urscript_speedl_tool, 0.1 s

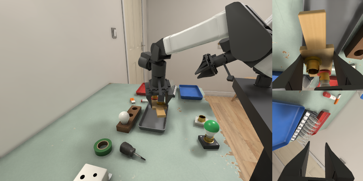R 334 207 679, -79 48 39, -59 -75 -29, 34. L 89 289 508, 3 95 30, -100 3 2, 63. Camera 357, -2 38 92, 100 5 0

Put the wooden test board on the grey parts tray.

speedl(in_tool([0.000, 0.000, 0.000, 0.00, 0.00, 0.00]), a=5) # right
rq_move(141) # right
speedl(in_tool([0.021, 0.058, 0.019, 0.18, -0.04, 0.75]), a=5) # left
rq_move(73) # left
